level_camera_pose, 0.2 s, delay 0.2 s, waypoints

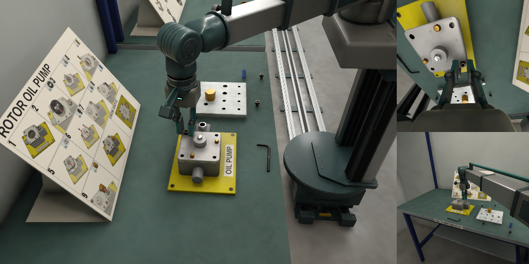R -50 530 604, 0 100 0, -96 0 30, 17. Base. Camera 1477, -2 67 74, 100 3 0
R488632401500600500404500530017 B500500500

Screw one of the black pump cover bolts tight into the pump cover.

R488632401500600500424500435017
